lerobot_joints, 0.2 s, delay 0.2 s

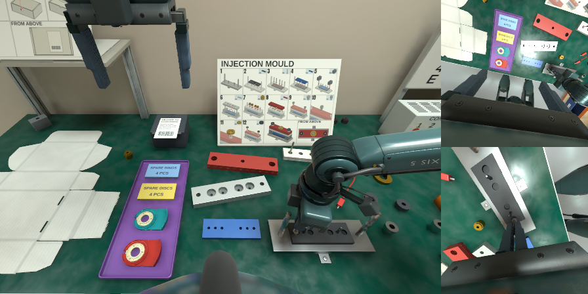R joints 101 48 -120 127 -98 68 3, 342 -182 76, 0 -1 -100, -97 26 0, 5. L joints 133 31 -102 96 -53 97 -116, 401 111 394, 0 0 -100, 0 -100 0, 110. Torso joints 373. Base. Head 0 43. Camera 112 0 526, 73 0 -68, 0 -100 0
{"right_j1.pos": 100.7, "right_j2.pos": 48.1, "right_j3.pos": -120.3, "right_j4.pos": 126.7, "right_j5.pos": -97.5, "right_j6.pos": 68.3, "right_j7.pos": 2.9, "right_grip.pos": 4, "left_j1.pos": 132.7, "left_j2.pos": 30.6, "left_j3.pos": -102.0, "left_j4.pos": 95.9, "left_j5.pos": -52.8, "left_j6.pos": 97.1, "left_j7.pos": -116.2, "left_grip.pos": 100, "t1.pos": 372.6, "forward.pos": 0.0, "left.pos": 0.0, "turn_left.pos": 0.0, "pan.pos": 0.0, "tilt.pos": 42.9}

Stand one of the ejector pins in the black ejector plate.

{"right_j1.pos": 100.5, "right_j2.pos": 48.2, "right_j3.pos": -120.5, "right_j4.pos": 127.2, "right_j5.pos": -98.2, "right_j6.pos": 68.2, "right_j7.pos": 3.5, "right_grip.pos": 0, "left_j1.pos": 132.7, "left_j2.pos": 30.5, "left_j3.pos": -102.0, "left_j4.pos": 95.9, "left_j5.pos": -52.8, "left_j6.pos": 97.1, "left_j7.pos": -116.2, "left_grip.pos": 100, "t1.pos": 372.5, "forward.pos": 0.0, "left.pos": 0.0, "turn_left.pos": 0.0, "pan.pos": 0.0, "tilt.pos": 42.9}
